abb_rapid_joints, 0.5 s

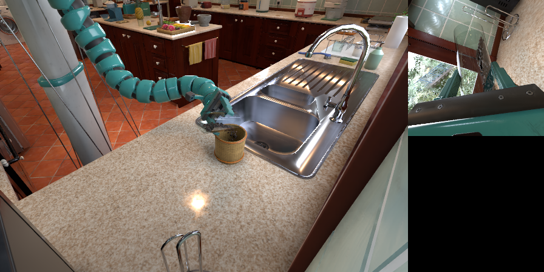R joints -11 8 18 18 -56 -28 -42, 636 -569 1051, 14 -99 0, -53 -8 -85, 65. Torso joints 769. Camera 562 -1084 1397, 3 79 -61, 100 -5 -1
MoveAbsJ [-10.9,8.1,18.1,18.2,-56.0,-27.6,-42.4], vmax, fine, tool0;
g_MoveTo 64.8;
Set_torso [768.6];

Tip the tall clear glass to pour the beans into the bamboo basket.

MoveAbsJ [-14.2,8.2,19.0,16.8,-59.1,-27.3,-42.8], vmax, fine, tool0;
g_MoveTo 53.6;
